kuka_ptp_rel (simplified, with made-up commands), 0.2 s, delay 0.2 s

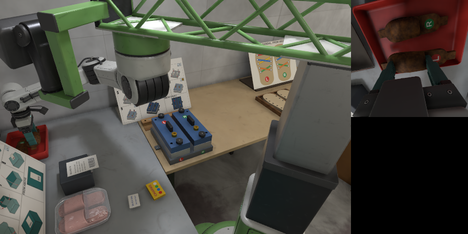R joints 31 77 -100 84 78 -79 5, 925 50 43, 0 0 -100, 77 -64 0, 71. Torso joints 439. Base. Camera 16 479 717, 34 -74 -58, -91 -42 1

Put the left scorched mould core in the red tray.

PTP_REL {A1 -0.56, A2 -1.63, A3 -0.72, A4 -1.76, A5 -1.25, A6 1.22, A7 -0.70}
GRIP(60.8)
